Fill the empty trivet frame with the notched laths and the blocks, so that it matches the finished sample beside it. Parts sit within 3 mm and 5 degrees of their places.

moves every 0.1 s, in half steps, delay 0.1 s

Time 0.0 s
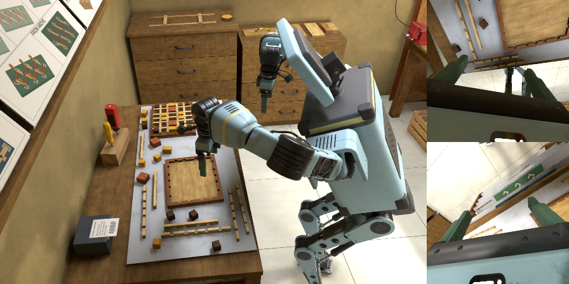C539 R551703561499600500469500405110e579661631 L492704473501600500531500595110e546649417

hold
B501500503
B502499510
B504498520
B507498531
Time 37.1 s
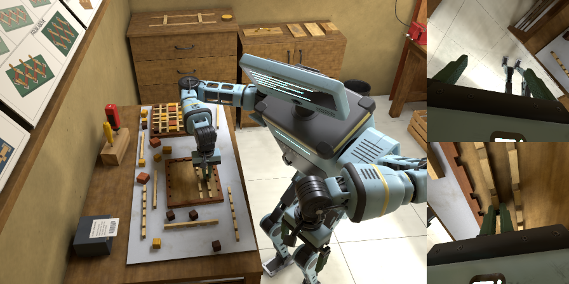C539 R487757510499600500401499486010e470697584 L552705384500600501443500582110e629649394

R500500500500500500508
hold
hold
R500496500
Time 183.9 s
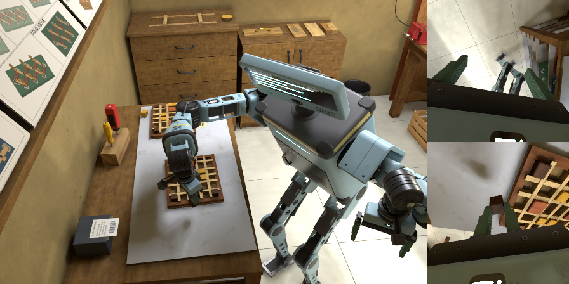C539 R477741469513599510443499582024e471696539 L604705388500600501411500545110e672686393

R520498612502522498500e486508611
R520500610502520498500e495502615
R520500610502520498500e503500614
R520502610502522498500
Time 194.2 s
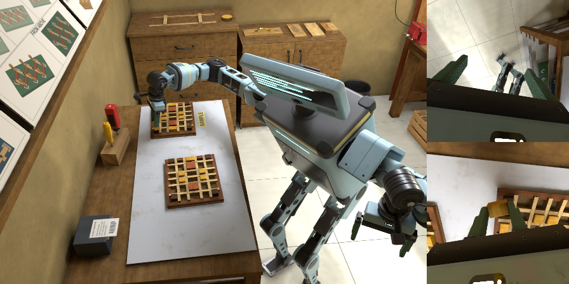C539 R428739580483598493456499590038e498697628 L604705388500600501411500545110e672686393

R550500396498462500500
R550500396500462500500
R549500398500462500500e463504466
R549500398498462498500e461504462
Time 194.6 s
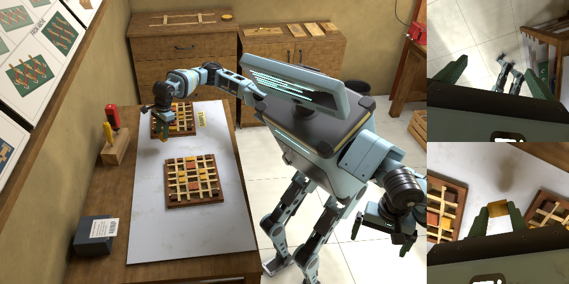C539 R439739557486598489432499574038e493699623 L604705388500600501411500545110e672686393

R548500396498462498500e456500453
R550502396500462500500e454506443
R549498398500462500500e454508439
R549502398500464500500e455508433
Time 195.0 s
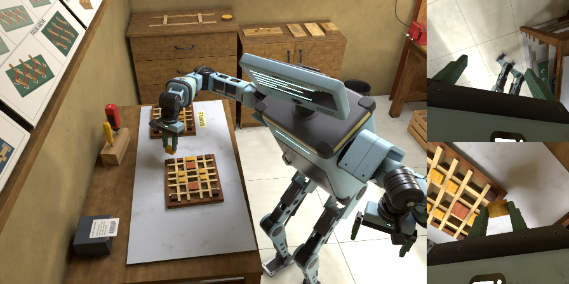C539 R450739535490598485414499551038e483700612 L604704388500600501410500545110e672686393

R549498398498464500500
R549500398498462500500
R549500398500462500500
R549500398500464500500
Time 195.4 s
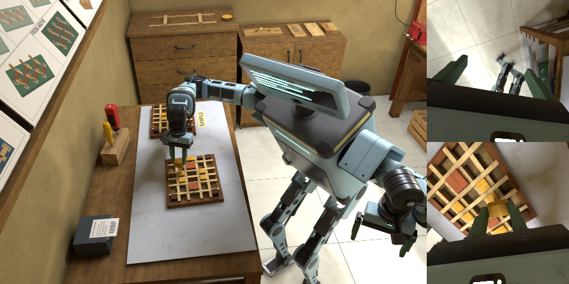C539 R461740513495598483403499525038e474701596 L604705388500600501410500545110e672686393

R549502400498464500500e474500405
R549508404498464500500
R545514414500466500500
R531520440500478500500
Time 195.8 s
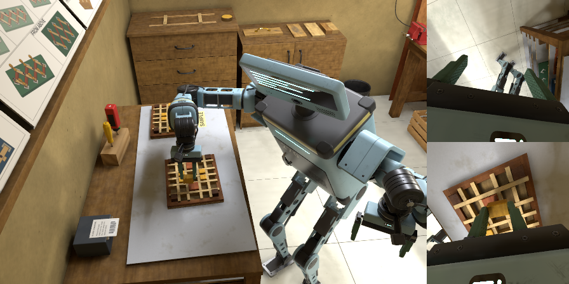C539 R471740491500598482400500498038e468702575 L604705388500600501411500545110e672686393

R515524468498488500500
R506516489
hold
R500500500
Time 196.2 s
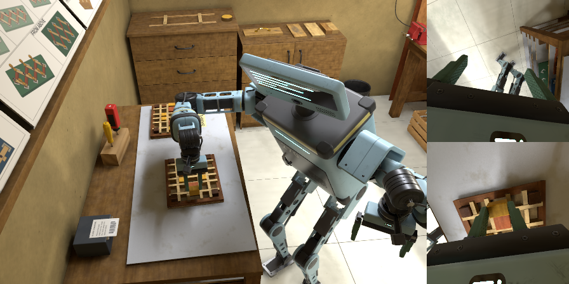C539 R476744482502598482401500486038e467705567 L604705388500600501411500545110e672686393

hold
R500502500
R500508502
R500516502
R500520502
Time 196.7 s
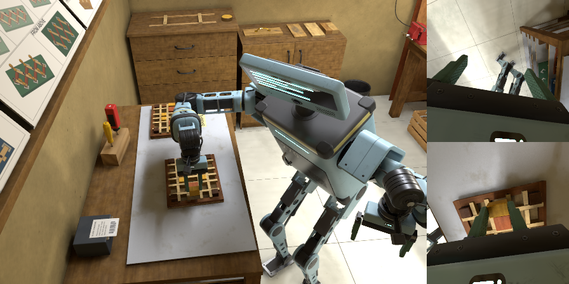C539 R476745482502598482401500486038e467705567 L604705388500600501411500545110e672686393

R500522500500502502500
R500524500
R500522500500500500500
R500518500
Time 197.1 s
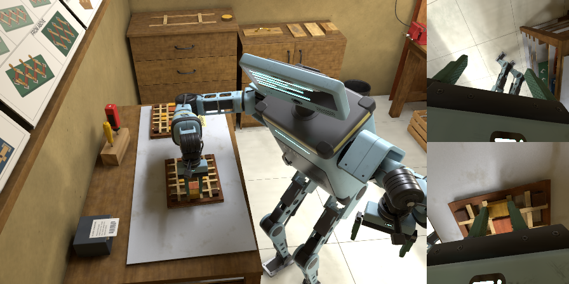C539 R476750482501598482401499487038e468707567 L604705388500600501411500545110e672686393

R500512500
R500506500
hold
hold
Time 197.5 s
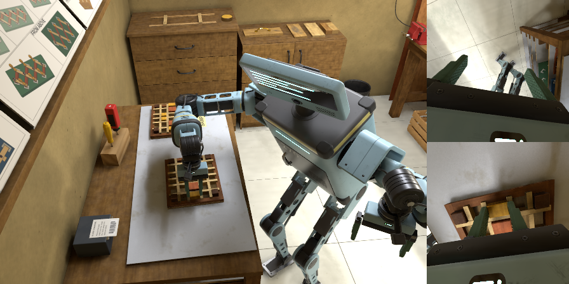C539 R476752482501598482401499487038e468709568 L604705388500600501411500545110e672686393

R500500500
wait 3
R500500500500500500510
R500500500500500500508
hold
hold
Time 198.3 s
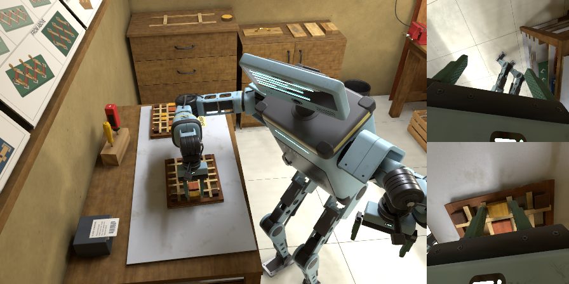C539 R476752482501598482401499487046e468709568 L604705388500600501411500545110e672686393

R500494500
R500482500
R500460500
R500428502
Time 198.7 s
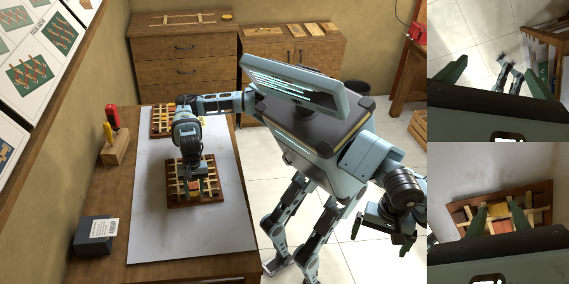C539 R476751482501598482401499487046e468708568 L604705388500600501411500545110e672686393

R499402504502500500512
R499392510504500501500
R496400524510500501537
R493424549520500503500e503438508
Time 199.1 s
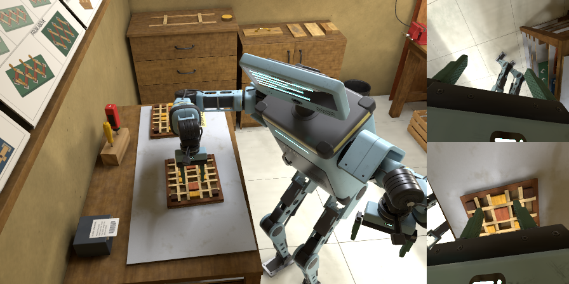C539 R475732484501599483401499487058e467699566 L604705388500600501411500545110e672686393

R491452563524500504500e507436521 Le502496502
R492478555520500501500e508450525
R495494536514500500500e506470517
R496500516e503486507
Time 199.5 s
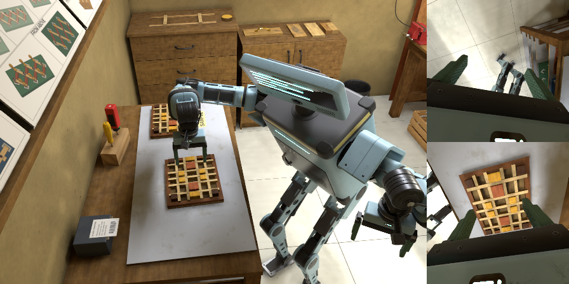C539 R474720495499600497401499487090e468687569 L604704388500600501411500545110e672686393

hold
hold
hold
hold
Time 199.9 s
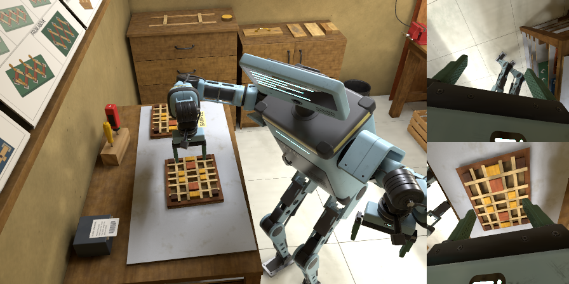C539 R474720497499600500401499487090e469685570 L604705388500600501411500545110e672686393

hold
hold
hold
hold
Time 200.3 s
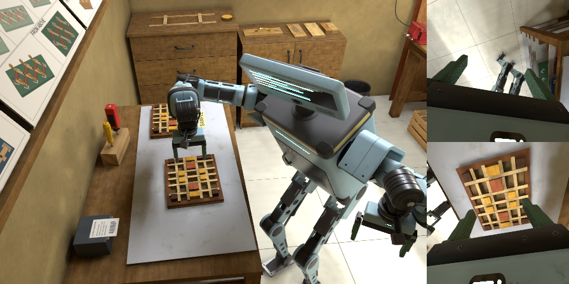C539 R474720497499600500401499487090e469685570 L604705388500600501411500545110e672686393

hold
hold
hold
hold
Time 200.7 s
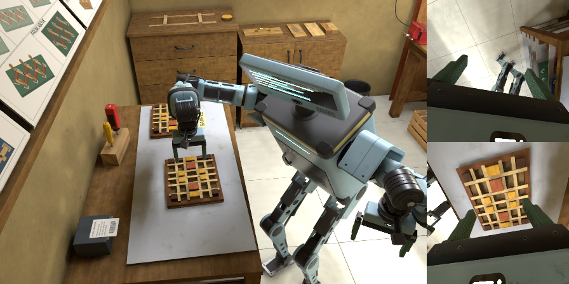C539 R474720497499600500401499487090e469685570 L604705388500600501411500545110e672686393

done
